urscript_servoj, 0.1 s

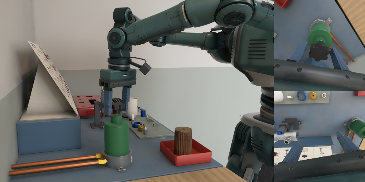R joints 97 40 -83 85 -88 97 -148, 537 -210 1149, 10 2 -99, -23 97 0, 89. L joints 105 5 -122 56 -58 69 168, 592 34 1049, 6 -8 -99, 81 59 0, 62. Torso joints 484. Base. Camera 733 782 1216, -26 -95 -15, -96 26 0
servoj([1.6978, 0.6970, -1.4526, 1.4886, -1.5445, 1.6899, -2.5819]) # right
rq_move(50) # right
servoj([1.8263, 0.0786, -2.1299, 0.9711, -1.0193, 1.2000, 2.9362]) # left
rq_move(111) # left
set_torso([0.484])
set_base([0.000, 0.000, 0.0000])

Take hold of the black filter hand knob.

servoj([1.6980, 0.6969, -1.4524, 1.4895, -1.5441, 1.6900, -2.5811]) # right
servoj([1.7956, -0.0018, -2.1455, 0.8412, -1.0077, 1.3112, 2.9014]) # left
set_base([0.000, 0.000, 0.0001])
